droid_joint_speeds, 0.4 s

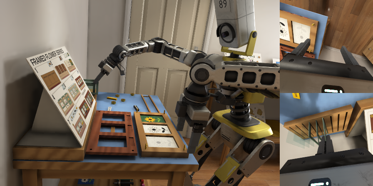R joints 113 56 -121 86 -102 53 -133, 602 -378 116, 57 -11 -82, 19 98 0, 2. L joints 118 59 -116 102 -71 81 -154, 435 275 113, -2 -12 -99, 22 97 -12, 98. Torso joints 286. Base. Camera 783 739 403, -36 -89 -28, -93 34 10

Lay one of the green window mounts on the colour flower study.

[0.26, 0.45, 0.01, 0.80, -0.19, 0.27, 0.32, 1.00, -0.13, -0.48, 0.14, -0.24, 0.40, -0.29, 0.24, 0.11, 0.000, 0.000, 0.000, 0.000]
